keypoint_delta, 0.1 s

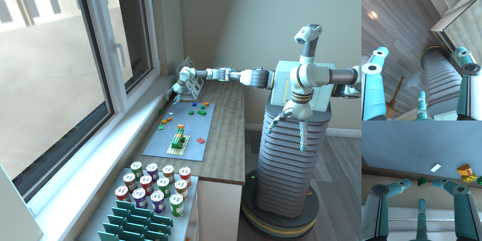R -114 739 1534, -49 87 3, -47 -23 -85, 54, tips 0 -35 147, 30 18 147, -30 18 147. L 396 522 713, 0 100 0, -90 0 45, 142, tips 0 82 147, 71 -41 147, -71 -41 147. Base. Camera 841, -4 51 86, 100 7 0

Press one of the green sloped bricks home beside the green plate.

R500519503497498495498498506t500500500i500500500m500500500 L500500499 B500500500
